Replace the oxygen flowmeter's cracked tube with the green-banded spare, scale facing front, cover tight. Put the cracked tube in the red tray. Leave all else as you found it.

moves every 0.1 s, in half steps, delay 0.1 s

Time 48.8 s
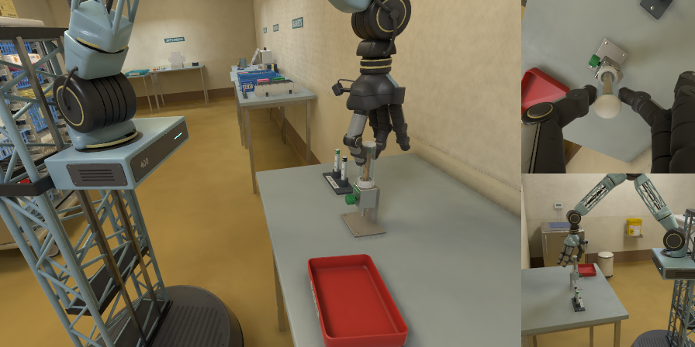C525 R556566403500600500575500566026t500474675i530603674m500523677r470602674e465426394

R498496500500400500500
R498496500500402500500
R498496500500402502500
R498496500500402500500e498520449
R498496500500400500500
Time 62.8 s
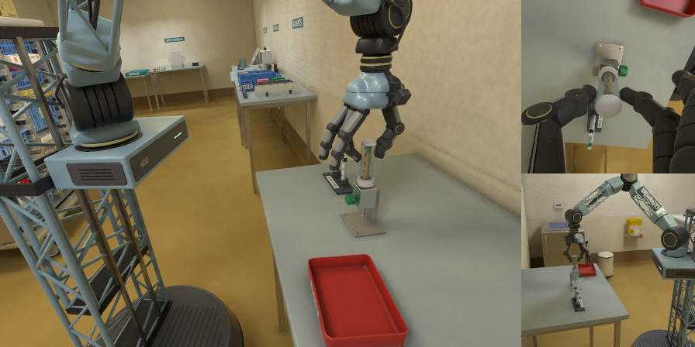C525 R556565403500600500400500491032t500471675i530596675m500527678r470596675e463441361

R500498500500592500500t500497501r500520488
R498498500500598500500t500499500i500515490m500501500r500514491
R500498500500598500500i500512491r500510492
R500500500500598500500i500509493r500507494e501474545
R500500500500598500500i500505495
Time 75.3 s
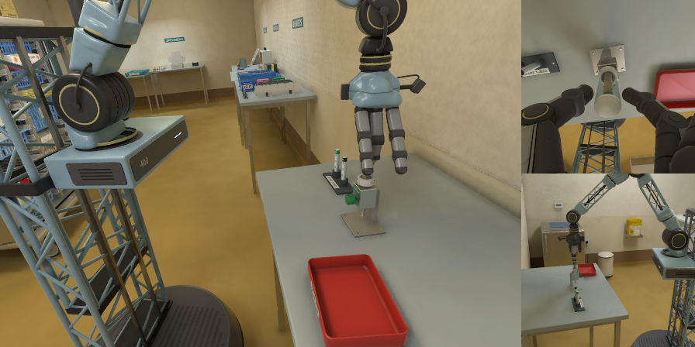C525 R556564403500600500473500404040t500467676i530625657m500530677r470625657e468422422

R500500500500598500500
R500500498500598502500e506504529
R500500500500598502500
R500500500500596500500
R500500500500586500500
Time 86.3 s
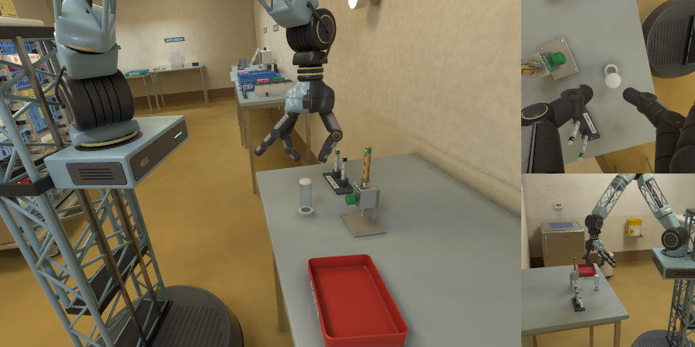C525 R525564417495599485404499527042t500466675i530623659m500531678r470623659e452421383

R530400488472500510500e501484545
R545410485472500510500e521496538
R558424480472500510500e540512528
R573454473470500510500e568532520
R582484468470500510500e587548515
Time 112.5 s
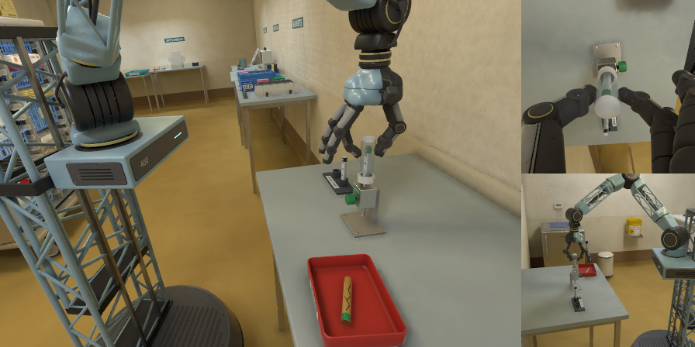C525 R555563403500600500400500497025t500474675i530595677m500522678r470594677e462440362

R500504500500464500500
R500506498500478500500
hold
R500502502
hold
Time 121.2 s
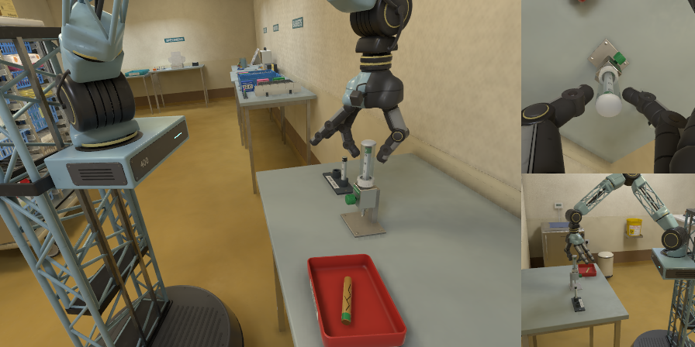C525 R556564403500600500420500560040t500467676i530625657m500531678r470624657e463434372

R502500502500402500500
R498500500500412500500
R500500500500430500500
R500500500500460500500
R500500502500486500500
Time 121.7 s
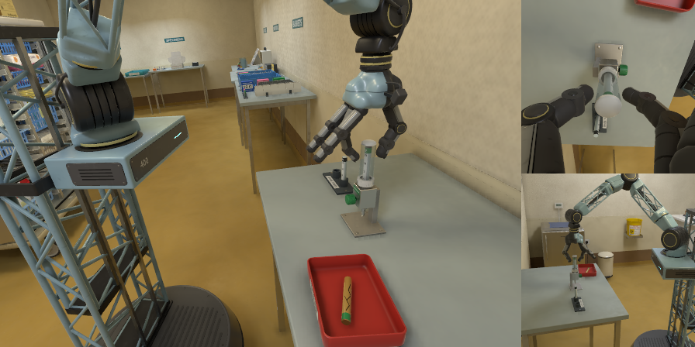C525 R556564403500600500401500483040t500467676i530625657m500531678r470624657e463441361

hold
hold
R500500500t500501500m500498500
Rt500505500m500495500
R500502500m500495500
Rt500505500m500495500
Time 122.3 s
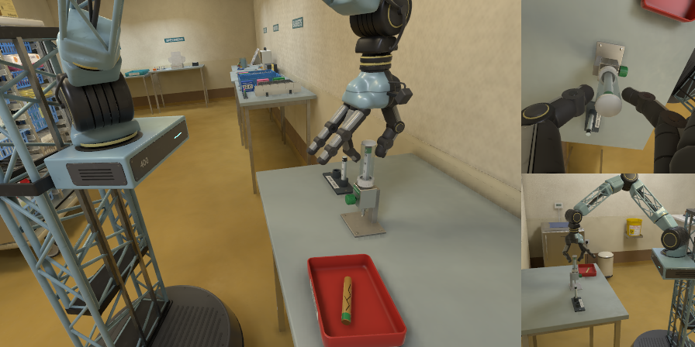C525 R556564403500600500403500477035t500469676i530625657m500528678r470624657e463442360

R500502500500502500500t500505500m500495500
Rt500505500m500499500
Rt500503499m500493498
R500500500500506500500t500513496i500497503m500478492r500497502
R500500500500528500500t500522491i500493506m500464484r500493506
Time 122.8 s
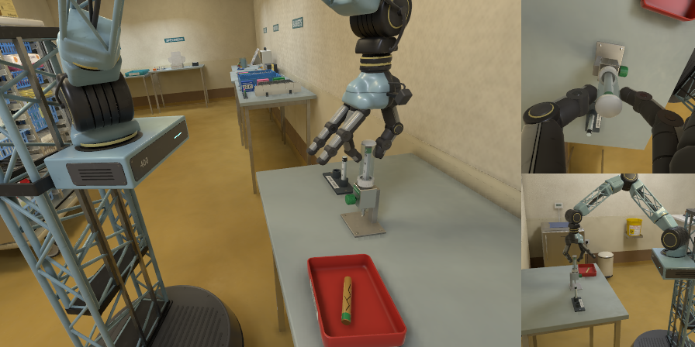C525 R556565403500600500402500478029t500473676i530625657m500526678r470624657e463442360

R500500500500556500500t500525489i500493506m500461481r500492506
R500500500500578500500t500526489i500492506m500461481r500492506e499476532
R500498500500592500500i500492506r500492506
R500498500500598500500i500492506r500492505
R500500500500600500500i500492505r500492505
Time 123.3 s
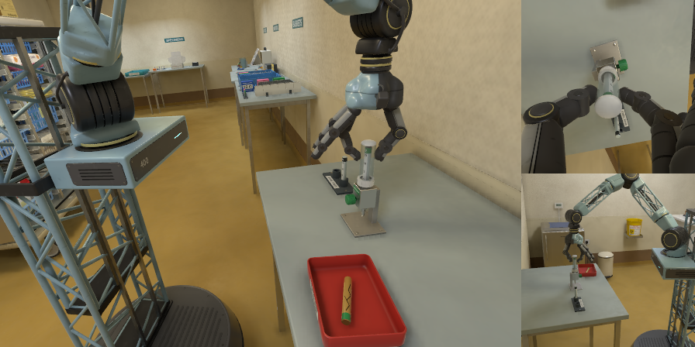C525 R556565403500600500408500539025t500475675i530614666m500523678r470613666e463435370

R500500500500600500500i500492505r500492505
R500498500500598500500i500493504r500492505
R500500500500598500500i500492504r500492505
R500500502498598500500r500493504
R500500502498600500500i500494503r500495502
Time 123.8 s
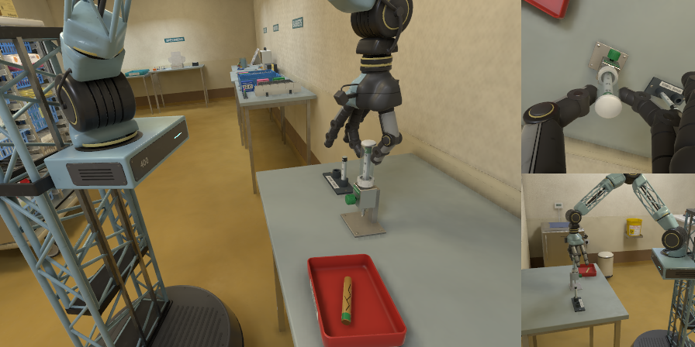C525 R556565403500600500464499593025t500475675i530603672m500523678r470602673e464430380

R500500502500600500500i500494503e502486539
R500500502500598500500r500498501
R500500502500598500500r500498501
R500500502500598500500
R500500502500598500500
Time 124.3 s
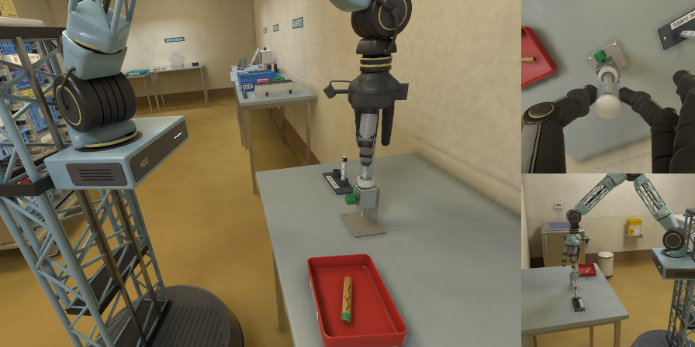C525 R556565403500600500559500581025t500475675i530595676m500523678r470596676e464425393

R500500502500600500500
R500500502500600502500
R500500502500598502500
R500500502500598500500
R500500502500600500500
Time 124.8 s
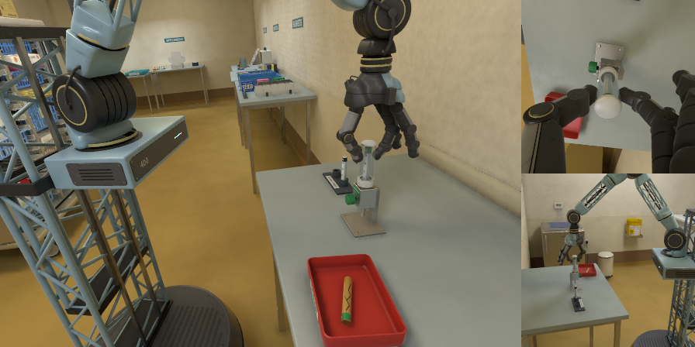C525 R556565403500600500599500514025t500475675i530595676m500523678r470595676e465424402

R500500502500600500500
R500500502500598502500e505498533
R500500502500598502500
R500500502500598502500
R500500502498598500500
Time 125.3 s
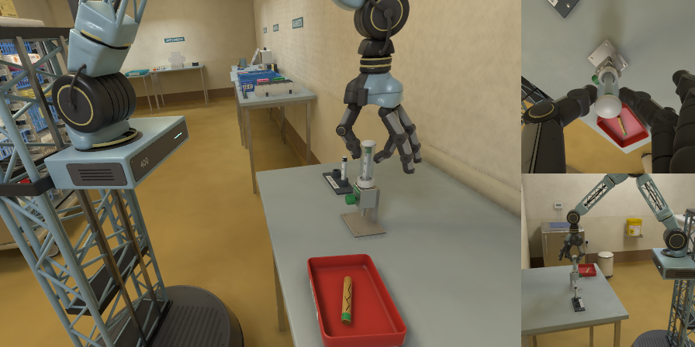C525 R556565403500600500572500431025t500475675i530595676m500523678r470595676e467423411

R500500502500600500500
R500500502500600500500
R500502502500598500500
R500502502500598502500
R500500500500600502500
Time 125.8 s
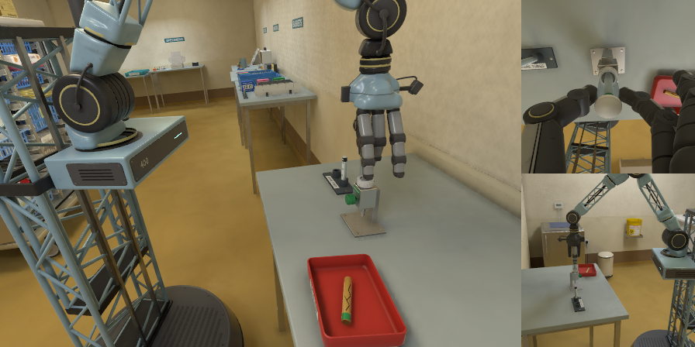C525 R556565403500600500482500402025t500475675i530595676m500523678r470595676e468423423

R500502500500600500500e508504529
R500502500500598500500
R500502500500598500500
R500502500500596500500
R500500500500588500500
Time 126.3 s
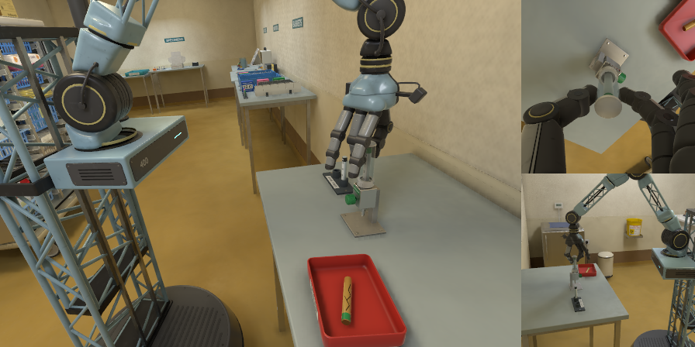C525 R556565403500600500416500445025t500475675i530595676m500523678r470595676e470424430

R500502500500572500500
R500502500500542500500
hold
hold
hold
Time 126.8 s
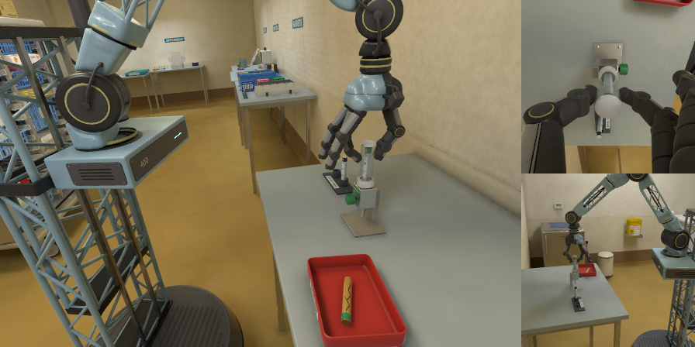C525 R556565403500600500400500494025t500475675i530595676m500523678r470595676e471425436

R500500500t500513495m500479492
Rt500501500m500499500
Rt500499500m500501500
R500500500
R500500500500498500500t500499500
R500500500500494500500m500500499
R500500500500472500500t500496500i500502499m500504500r500502499
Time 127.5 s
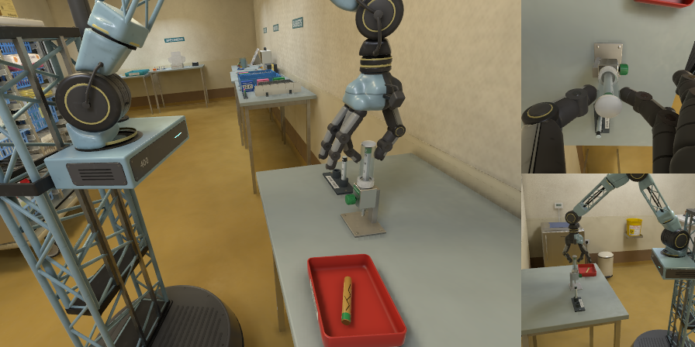C525 R556565403500600500400500491030t500472676i530595676m500526678r470595676e471425436

R500500500500444500500t500494500i500515492m500505500r500515492
R500500498500420500500t500494500i500522487m500505500r500517491
R500498498500408500500t500498500i500522486m500502500r500516490
R500498500500402500500i500514490r500514490
R498498500500400500500i500509493r500512491
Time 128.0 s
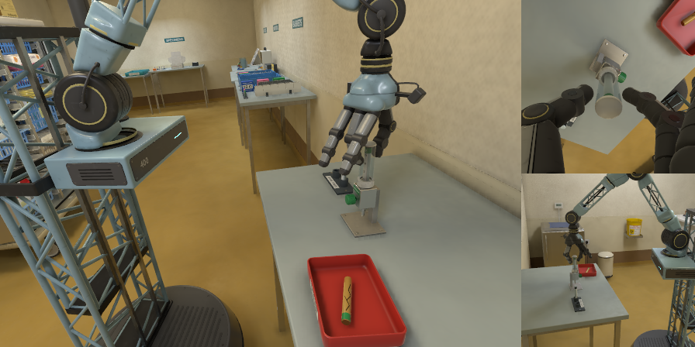C525 R556565403500600500423500436040t500467676i530617663m500531678r470612667e470424430

R498500500502402500500i500505495r500510492
R500500500502402500500e493496454
R500500500500402500500i500503497r500502498
R500500498500400498500i500503497r500503497
R500500500502400500500i500503497
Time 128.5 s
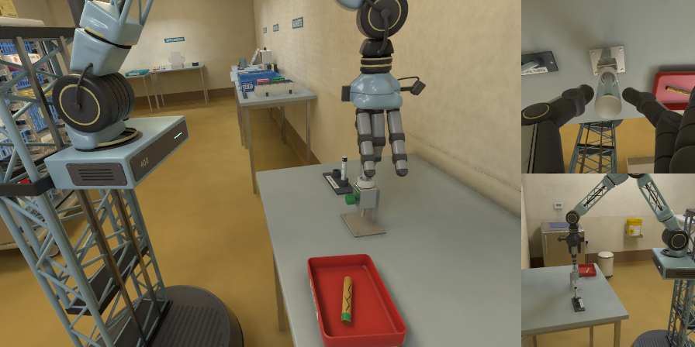C525 R556565403500600499502499400040t500468676i530620661m500531678r470622659e468423420

R500500500502402500500i500503497
R500500500500402500500i500503497
R498498500500402500500i500506495
R500498500500402500500
R500500498502402500500i500505496
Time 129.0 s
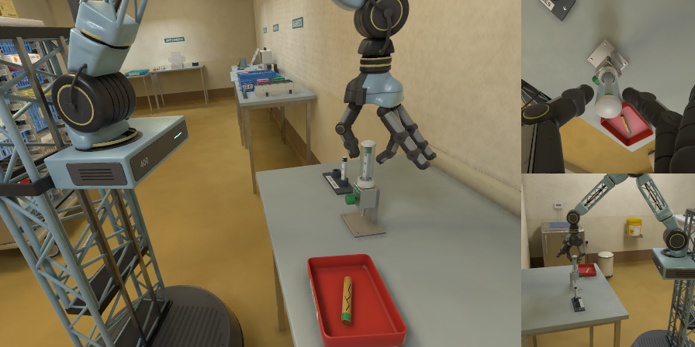C525 R556565403500600499580500440040t500468676i530620661m500531678r470622659e467423411

R500500500502400500500i500503497
R500500500500400500500
R500500500500402500500e494506457
R498500500500402500500
R498500498502402500500
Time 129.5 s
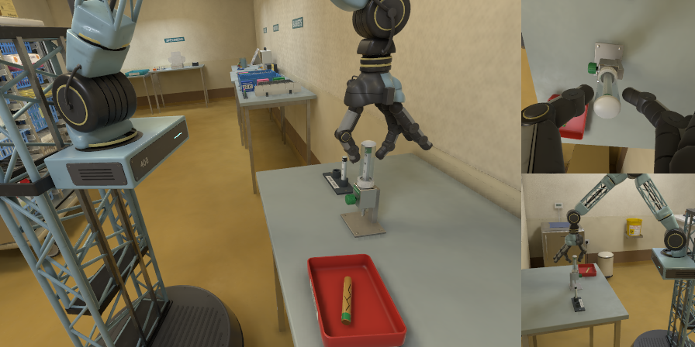C525 R556565403500600500597500525040t500468676i530624657m500531678r470622659e466424402

R500500500502402500500
R502500500500402500500
R500500500500402500500
R498498500500402500500
R500500498500400500500
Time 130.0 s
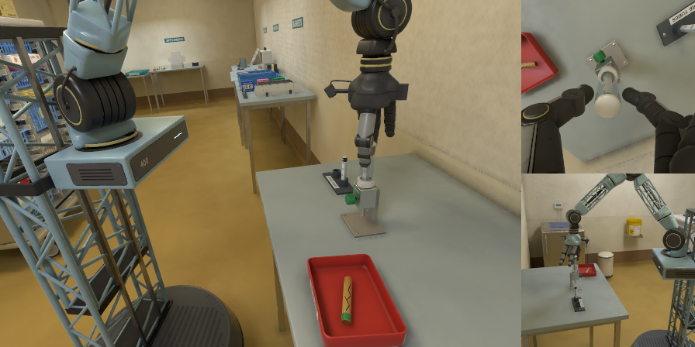C525 R556565403500600500541500591040t500468676i530624657m500531678r470622659e464426391

R500500498500400500500
R500500500500402500500e496520449
R500500500500402500500
R500500500502402500500
R502500500502402500500
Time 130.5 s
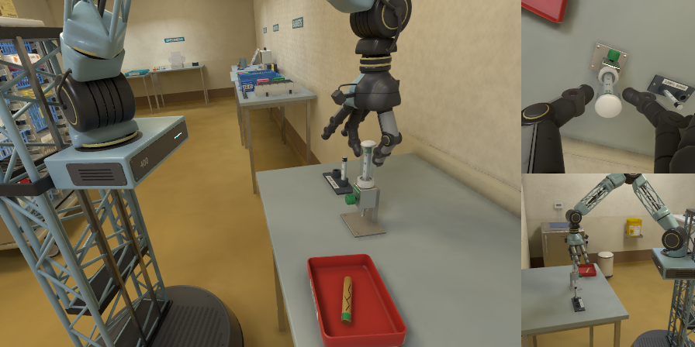C525 R556565403500600500454500589039t500468676i530624657m500531678r470622659e463431379

R500500500500402500500
R500500500500402500500
R498500500500402500500
R500500500500402500500
R500500500500412498500
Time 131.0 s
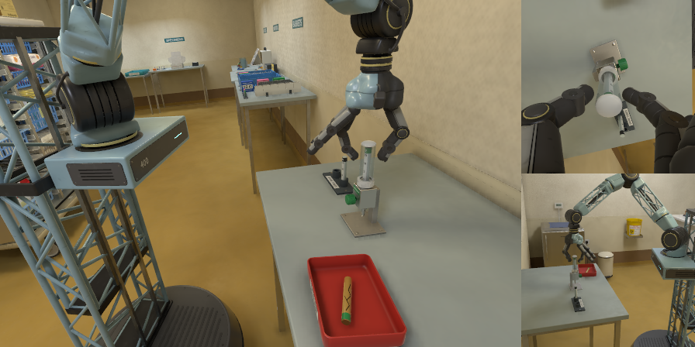C525 R556565403500600500402500519039t500468676i530625657m500531678r470622659e463437367

R500500502500430500500
R498500502500460500500
R500500500500486500500
R500500500500498500500
hold
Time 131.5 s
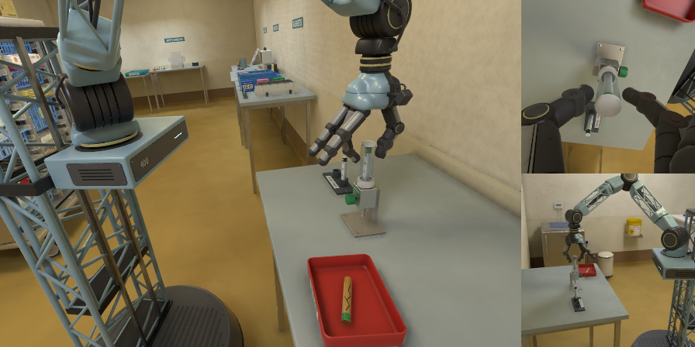C525 R556565403500600500403500477039t500468676i530625657m500531678r470622659e463442360

Rt500501500m500499500r500502498
Rt500505500m500496500
R500502500500502500500
Rt500505500m500496500r500503497
Rt500505500m500496500
Rm500496500
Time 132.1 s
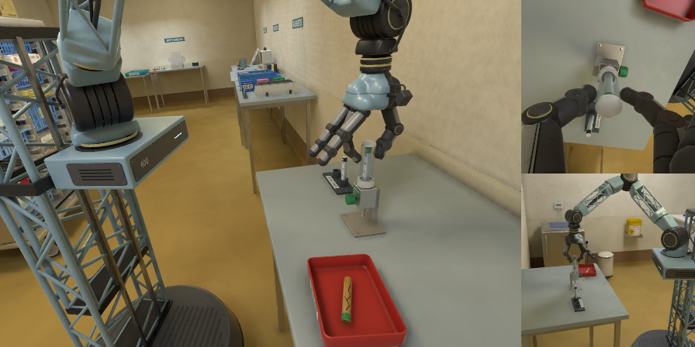C525 R556565403500600500403500478031t500473676i530625657m500527678r470621660e463442360

R500500498500502500500t500504499i500499501m500493498r500503497
Rt500514495i500494505m500478492r500500499
R500500500500506500500t500523490i500493506m500465483r500496503
R500500500500528500500t500525489i500492506m500462482r500494505
R500498500500554500500t500526489i500492506m500462482r500494504e499484520
R500498500500578500500i500492506r500496503
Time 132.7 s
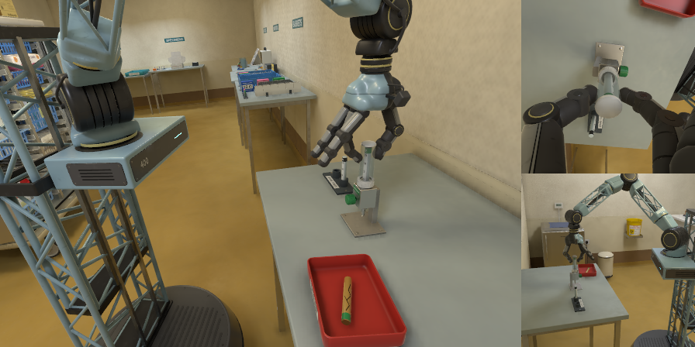C525 R556565403500600500400500491026t500475675i530617663m500524677r470613667e463440363

R500498500500592500500i500492505r500496502
R500498500500596500500i500492505r500495503
R500498502500596500500i500492505
R500498500500598500500i500492505r500494504
R500498502500600500500i500492505r500494503
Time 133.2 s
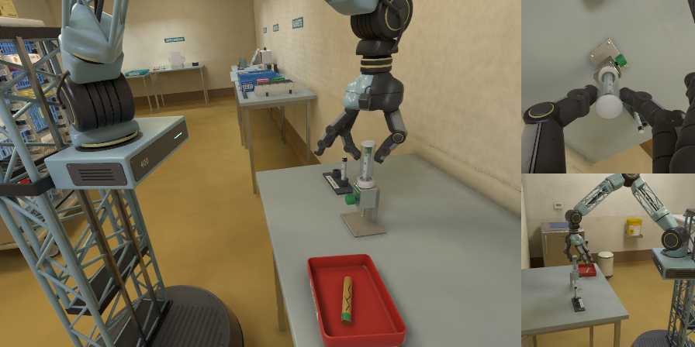C525 R556565403500600500421500561025t500475675i530606670m500524677r470607670e463434372

R500500502500600500500i500493504
R500500502500600500500
R500500502500602500500r500496502e504482543
R500500502500602500500r500495502
R500500502500600500500
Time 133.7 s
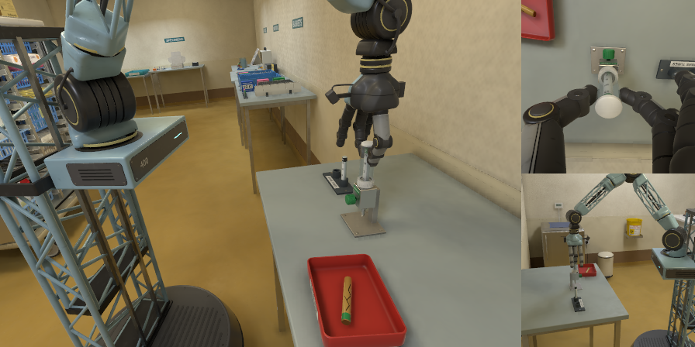C525 R556565403500600500500500600025t500475675i530598675m500524677r470601674e464428384

R500500502500600502500
R502500502500598502500i500499500r500498501
R502500502500596500500
R500500502498596500500
R502500502500598500500i500498501
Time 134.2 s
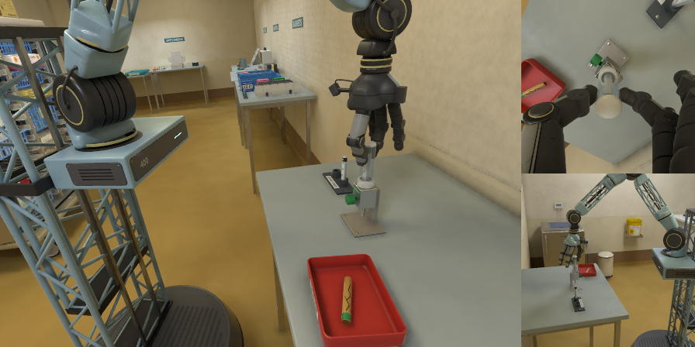C525 R556565403500600500578500562025t500475675i530596676m500524677r470595676e465425396

R502500502500598500500
R502500502500596500500e505496531
R502500502500596500500
R502500500500596500500
R502500502500598500500
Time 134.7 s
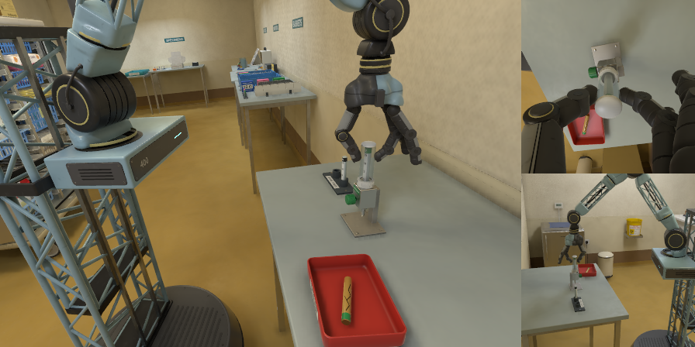C525 R556565403500600500598500479025t500475675i530595677m500524677r470595676e466423405

R502500502500598502500
R502500500500596502500
R502500500500596500500
R500500500498596500500
R500500500500596500500
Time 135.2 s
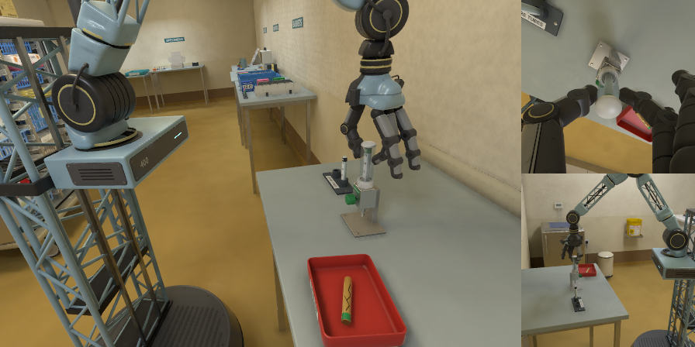C525 R556565403500600500546500411025t500475675i530594677m500524677r470595676e467423415

R500502500500596502500
R500500500500598500500
R500500500500598500500e505504531
R500500500500592500500
R500500500500580502500
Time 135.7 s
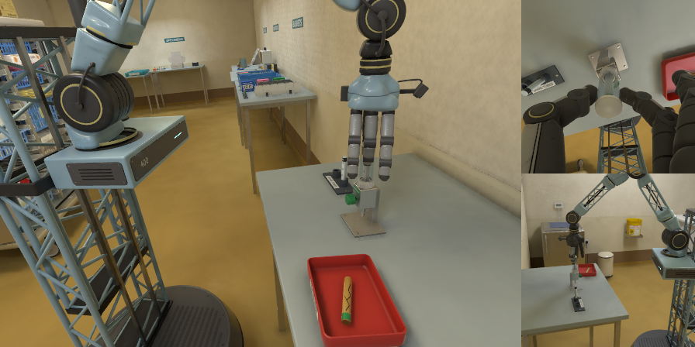C525 R556565403500600500461500408025t500475675i530594677m500524677r470595676e469423424

R500500500500566500500
R500500500500552500500
R500500500500542500500
R500500500500538500500
R498500500500538500500
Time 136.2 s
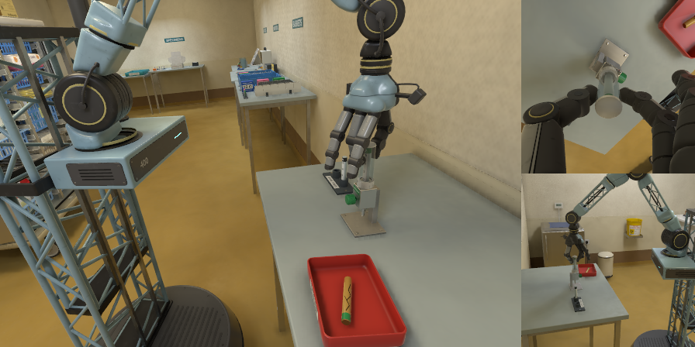C525 R556565403500600500417500444025t500475675i530594677m500524677r470595676e470424430

R500500500500540500500
R500500500500540500500
R500500500500540500500
R500500498500534500500
R500500498500526500500
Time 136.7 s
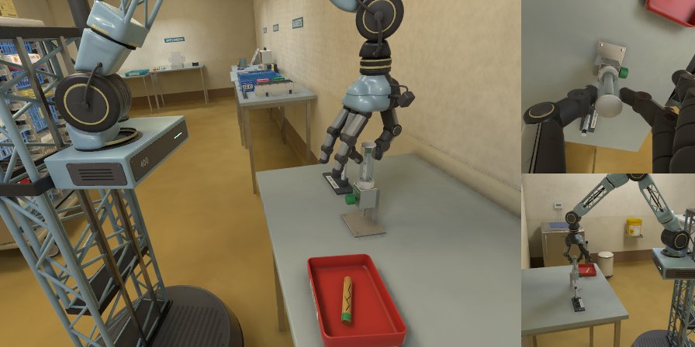C525 R556565403500600500402500478025t500476675i530594677m500524677r470595676e471425435

R500500498500518500500
R500500500500492500500
R500500500500488500500
hold
hold
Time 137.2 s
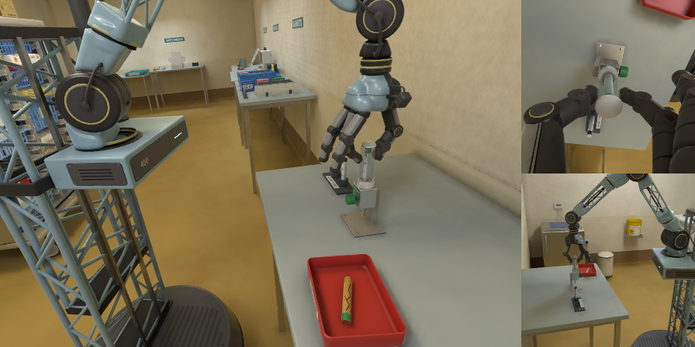C525 R556565403500600500402500479025t500475675i530594677m500524677r470595676e471425435

hold
Rt500513496m500480493
Rt500501500m500499500
R500500500500500500500t500499500m500501500
hold
Rt500499500
R498498500500500500500m500500499
R498480500t500495500i500502499m500504500r500502499
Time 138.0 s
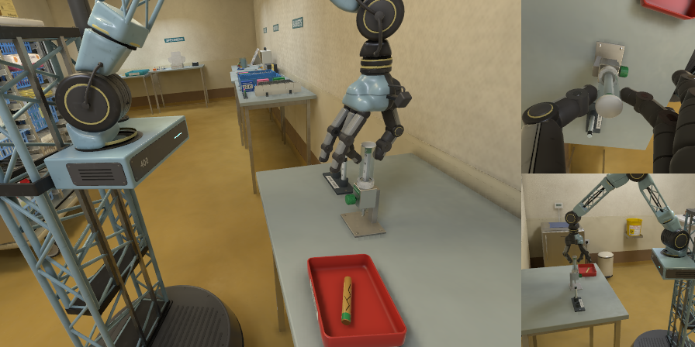C525 R556565403500600500402500480030t500473675i530594677m500526677r470595676e471425435

R500460500t500489500i500516491m500510500r500515492
R500436500t500485500i500519489m500512501r500517491
R500422500t500486500i500519488m500513501r500520488
R500416500t500488500i500515489m500512500r500516489
R500418500t500491500i500512491m500509500r500512490
